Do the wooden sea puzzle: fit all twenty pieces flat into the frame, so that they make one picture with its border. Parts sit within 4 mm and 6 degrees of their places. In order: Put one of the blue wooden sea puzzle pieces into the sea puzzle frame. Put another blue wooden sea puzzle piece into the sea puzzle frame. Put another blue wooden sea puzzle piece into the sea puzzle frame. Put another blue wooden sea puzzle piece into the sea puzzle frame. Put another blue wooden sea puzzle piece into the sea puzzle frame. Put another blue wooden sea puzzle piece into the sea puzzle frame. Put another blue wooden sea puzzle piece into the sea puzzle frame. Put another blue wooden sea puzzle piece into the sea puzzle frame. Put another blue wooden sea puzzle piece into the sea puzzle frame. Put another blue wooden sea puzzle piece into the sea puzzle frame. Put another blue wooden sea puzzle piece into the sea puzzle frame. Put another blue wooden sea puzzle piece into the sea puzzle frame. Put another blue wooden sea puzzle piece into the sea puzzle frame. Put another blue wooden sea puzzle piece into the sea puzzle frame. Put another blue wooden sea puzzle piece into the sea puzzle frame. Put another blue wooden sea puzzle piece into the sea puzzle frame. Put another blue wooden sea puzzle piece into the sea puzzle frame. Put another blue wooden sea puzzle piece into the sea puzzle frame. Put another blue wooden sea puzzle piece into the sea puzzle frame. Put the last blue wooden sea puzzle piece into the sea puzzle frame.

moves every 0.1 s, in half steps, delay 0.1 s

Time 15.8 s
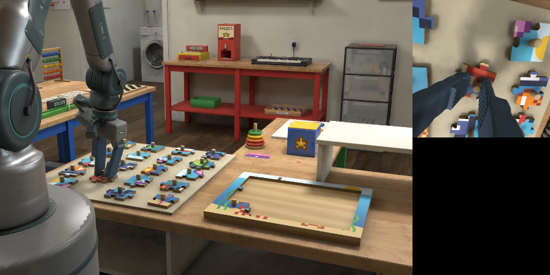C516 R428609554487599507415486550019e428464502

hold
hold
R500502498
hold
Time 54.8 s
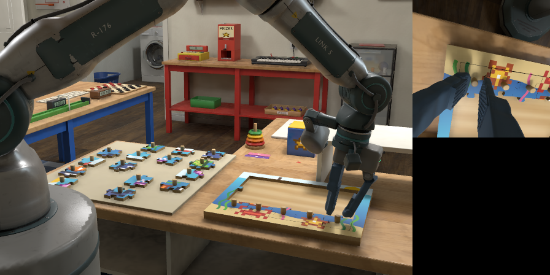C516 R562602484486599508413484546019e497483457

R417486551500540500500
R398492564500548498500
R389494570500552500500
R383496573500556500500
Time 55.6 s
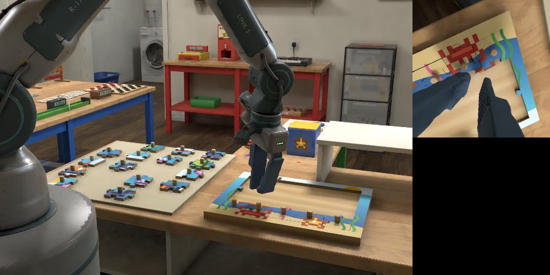C516 R524600510494599514460485590019e475464469

R383498571502554502500
R385496571500554502500
R387496571500554502500
R396498564500550500500
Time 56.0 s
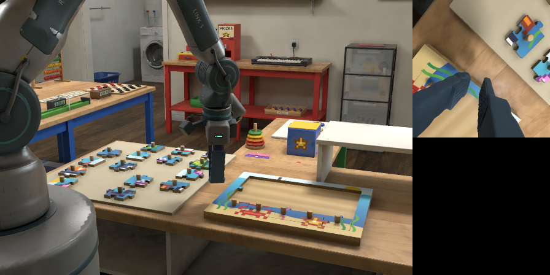C516 R501599525500599515498485599019e461458477

R408500556500544500500
R430506544502534502500
R450512532502526502500
R472516514500514502500
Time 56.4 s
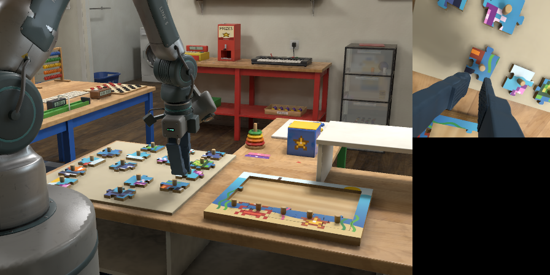C516 R482600537505599514529485595019e450457484

R489514505500506502500
R498506500
hold
R498498498
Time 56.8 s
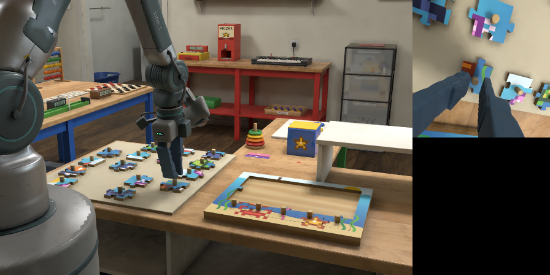C516 R478603539505599514535485592019e449459487

hold
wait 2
R502498498
hold
hold
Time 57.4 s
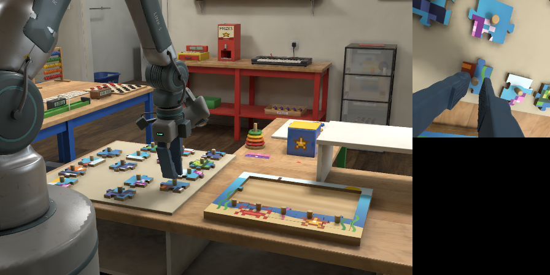C516 R478603539504599514535485592019e449459487

R499498496
hold
R500498498
R500506500
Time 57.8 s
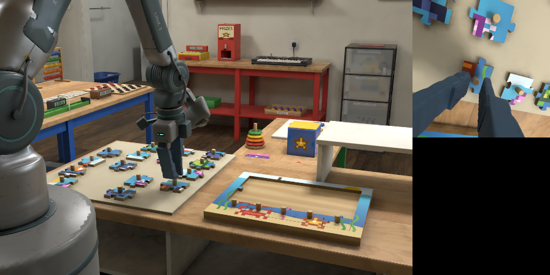C516 R478603539504599514535485592019e449459487

R498518500
R498526498500500498500
R499522496
R499514494
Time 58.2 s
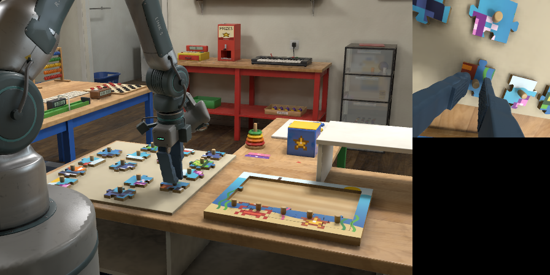C516 R479607539505599514535485592019e451461490

R499508496
R498504498502500500481
hold
hold
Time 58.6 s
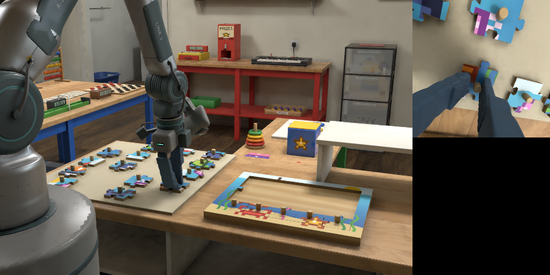C516 R479609539505599514535485592019e451462491

hold
hold
hold
R500498500
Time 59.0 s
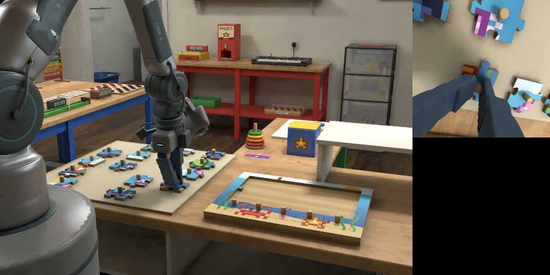C516 R478609539505599515535485592009e451462491

R500494500
R500484500
R500472498500498500500
R505462495500492500500
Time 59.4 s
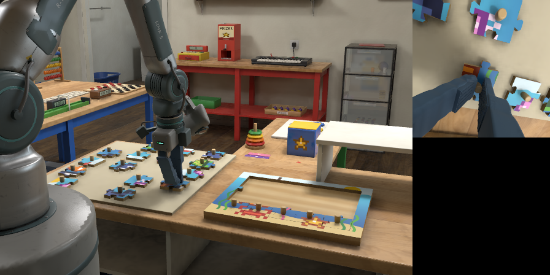C516 R479607539505599514535485592009e451462490

R514458491500484500500
R528462486500470500500
R540474477500452500500
R555484469500438500500
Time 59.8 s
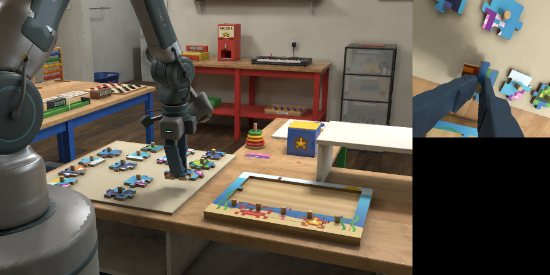C516 R481601537504599515524485596009e450458485

R563492463500426500500
R569498460500420500500
R568500458500416500500
R571498460500416500500
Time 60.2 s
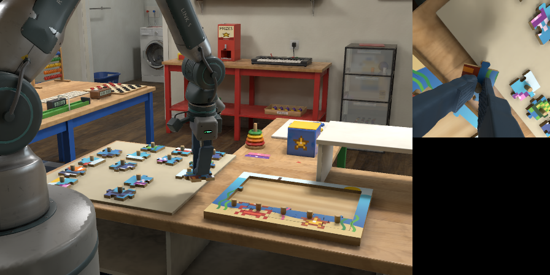C516 R496599530495599515468484594009e459459480

R570498458500418500500
R567498460500422500500
R558502465500430500500
R547508471500442500500
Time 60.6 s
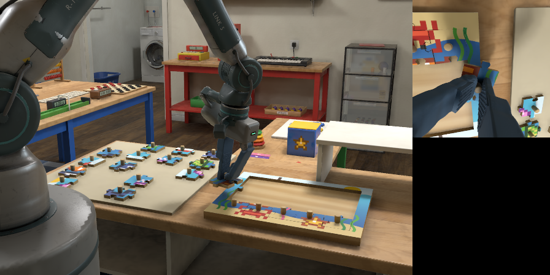C516 R510599521487599511423483561009e469463476

R534516478500456500500
R521522485500472500500
R508524492500486500500
R502518498
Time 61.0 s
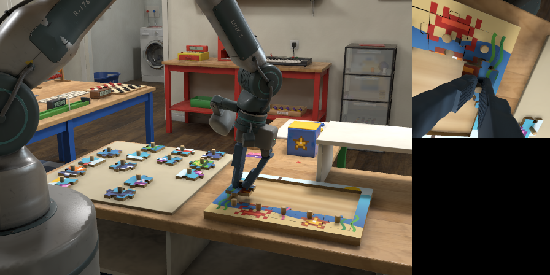C516 R517603517484598507409483538009e475468476

hold
R498498498500500498500
hold
hold
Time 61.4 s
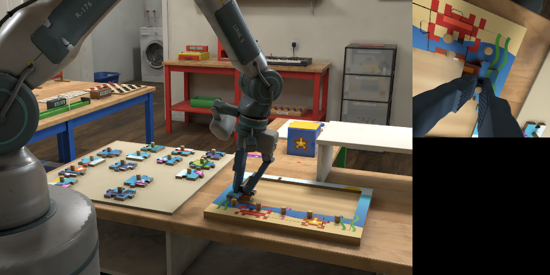C516 R517605517484599506408483537009e477470476

R498500502
R498502502500498500500
R498504500
R498504498
